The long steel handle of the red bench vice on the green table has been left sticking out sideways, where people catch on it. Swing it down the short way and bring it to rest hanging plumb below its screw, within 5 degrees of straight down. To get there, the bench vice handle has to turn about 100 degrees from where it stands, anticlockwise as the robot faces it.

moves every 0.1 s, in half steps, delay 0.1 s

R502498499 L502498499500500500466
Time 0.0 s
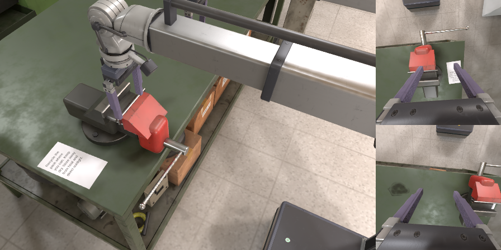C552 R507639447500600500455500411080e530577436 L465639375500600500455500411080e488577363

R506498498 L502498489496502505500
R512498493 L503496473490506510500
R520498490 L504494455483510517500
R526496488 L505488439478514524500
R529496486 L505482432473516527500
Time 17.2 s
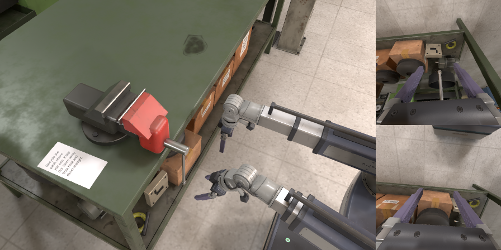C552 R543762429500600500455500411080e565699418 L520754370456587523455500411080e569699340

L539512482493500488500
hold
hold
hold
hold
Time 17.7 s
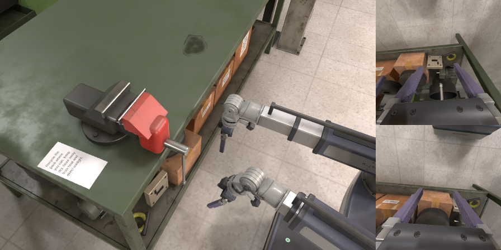C552 R543762429500600500455500411080e565699418 L527756367462591519455500411080e570699340

hold
hold
hold
hold
hold
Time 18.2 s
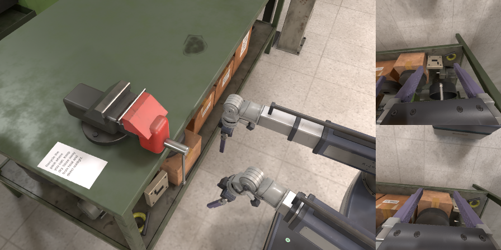C552 R543762429500600500455500411080e565699418 L527756367462591519455500411080e570699340

hold
hold
hold
hold
hold
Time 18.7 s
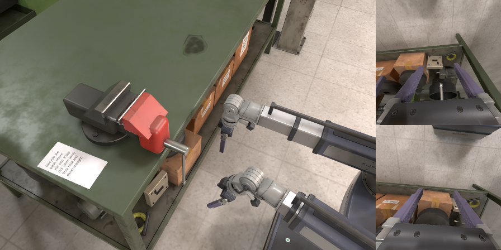C552 R543762429500600500455500411080e565699418 L527756367462591519455500411080e570699340

done
